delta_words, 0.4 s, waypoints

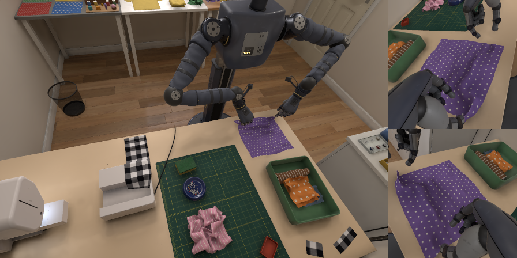R 359 849 699, 8 95 32, 71 17 -68, 20, tips 15 23 124, 15 72 125, 6 44 74, -10 40 66, -22 39 59. L 577 842 762, -17 96 23, 45 -13 88, 21, tips 15 -22 124, 15 -71 126, 6 -43 74, -10 -40 66, -22 -39 59. Base. Camera 1677, 6 81 58, 100 -8 0

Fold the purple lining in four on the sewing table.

R right 10 up 24 near 55 tipnear 8 ccw 12 tipright 2 close 1t500499500i500500500m500500500r500500500l500500500 L left 18 up 17 near 6 tipnear 8 cw 25 tipright 1 close 1t500500500i500500500m500500500r500500499l500500500 B500500500
